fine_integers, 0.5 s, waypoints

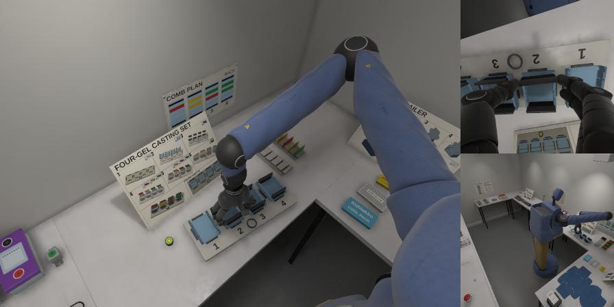R 558 -141 88, -2 -7 -100, 17 98 -7, 74, tips 0 -45 177, 15 46 179, -15 57 178. Base. Camera 196 169 1001, 51 -38 -77, -55 -83 5
55826,-14097,8802,-2609,-31186,1089,7411,0,-4509,17724,1517,4574,17864,-1517,5729,17828,0,0,0

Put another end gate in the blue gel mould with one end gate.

55850,-14503,7726,-2611,-31170,28,5934,0,-3383,17586,1517,3131,17649,-1517,5764,17828,-6,-4,-2
